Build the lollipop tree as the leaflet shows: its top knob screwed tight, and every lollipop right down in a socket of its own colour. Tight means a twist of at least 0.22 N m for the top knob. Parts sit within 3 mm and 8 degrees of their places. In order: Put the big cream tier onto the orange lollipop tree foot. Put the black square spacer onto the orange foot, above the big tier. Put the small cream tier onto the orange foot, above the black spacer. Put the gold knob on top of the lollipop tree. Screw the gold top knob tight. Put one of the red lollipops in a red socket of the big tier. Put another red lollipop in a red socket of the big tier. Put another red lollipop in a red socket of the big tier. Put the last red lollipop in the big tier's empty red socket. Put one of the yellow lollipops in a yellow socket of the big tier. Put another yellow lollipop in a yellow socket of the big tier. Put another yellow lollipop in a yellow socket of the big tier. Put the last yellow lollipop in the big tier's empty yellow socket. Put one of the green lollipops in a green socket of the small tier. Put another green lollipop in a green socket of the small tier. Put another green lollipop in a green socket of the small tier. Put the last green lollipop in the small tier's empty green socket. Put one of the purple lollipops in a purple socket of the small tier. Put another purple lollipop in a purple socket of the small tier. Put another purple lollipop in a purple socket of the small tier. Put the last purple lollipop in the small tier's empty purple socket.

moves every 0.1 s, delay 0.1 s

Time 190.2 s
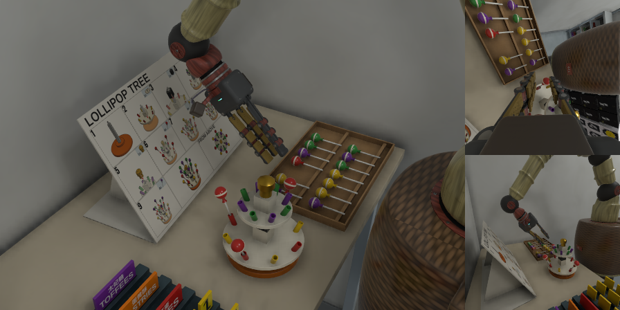C536 R522659472562572471549434442032e534528451

R505498512490485507500
R505499512489486507500
R506499513489486507500
R506500513490485507500
R507500513490485507500
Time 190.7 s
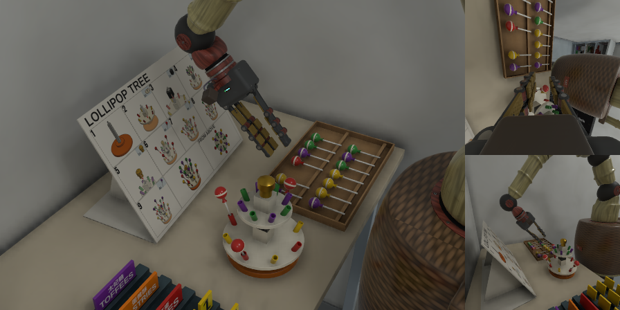C536 R524658479560575472569433472032e536528453

R507500513490485507500
R507500513490486507500
R508501513489486507500
R508502513489485507500
R508503514490485507500
